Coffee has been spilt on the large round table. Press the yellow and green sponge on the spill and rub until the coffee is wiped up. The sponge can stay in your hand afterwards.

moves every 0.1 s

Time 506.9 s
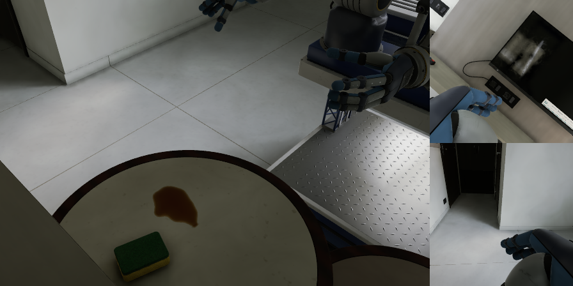C542 R500595459434572478468500595080t513490603i518589604m503590605r489590602e579501479 L545576374401497514514501599081t513510603i518411604m503411605r489410602e611507421

R501499500 L501499501
R499503492500499500500
R495509479501497499500
R492514467502496498500
R490517459503495497500
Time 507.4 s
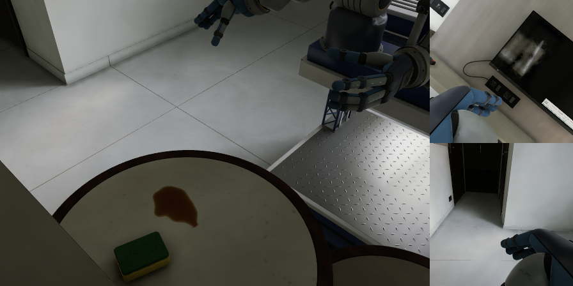C542 R497600448437574477464498593080t513490603i518589604m503590605r489590602e574503472 L545576374401497514514501599081t513510603i518411604m503411605r489410602e611507421

R490519455503495497500
R489520455502495497500
R489520455502494497500
R489520455503494498500
R489520455503494498500
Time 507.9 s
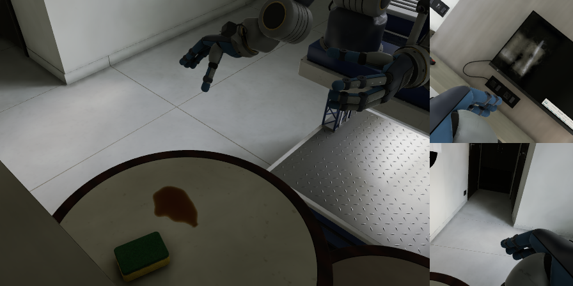C542 R491612423443579475454495589080t513490603i518589604m503590605r489590602e561512455 L545576374401497514514501599081t513510603i518411604m503411605r489410602e611507421

R489521456502494497500
R488522457502495497500
R488522456502495497500
R489523456503494498500
R488523457503494498500
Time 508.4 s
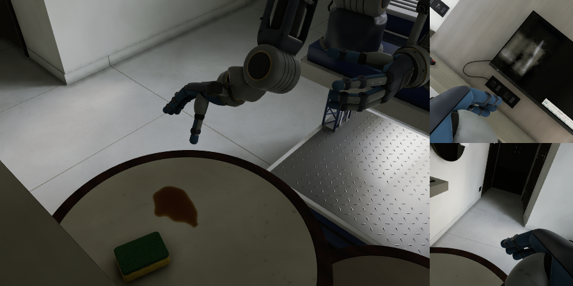C542 R485625399450583474445493583080t513490603i518589604m503590605r489590602e551527439 L545576374401497514514501599081t513510603i518411604m503411605r489410602e611507421

R488524458502494497500
R488525458502494497500
R488527459502496498500
R487528460
R486530463500499500500
